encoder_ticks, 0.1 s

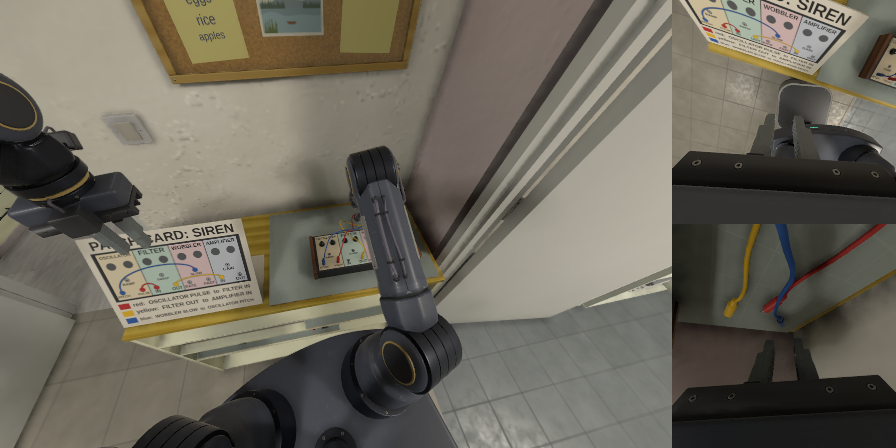R joints -5 59 -36 85 -78 32 -52, 578 -481 69, 26 -72 -64, 94 34 0, 22. L joints -32 4 -11 85 -18 98 19, 374 205 430, 0 0 -100, 0 -100 0, 22. Torso joints 517. Base. Camera 43 -29 745, 58 -24 -77, -39 -92 0
1986,2719,1644,3017,1156,2412,1459,22,1687,2092,1923,3012,1838,3165,2264,22,517,0,0,2048

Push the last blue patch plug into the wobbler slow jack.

2019,2750,1633,2987,1127,2373,1473,22,1687,2092,1923,3012,1838,3165,2264,22,517,0,0,2048
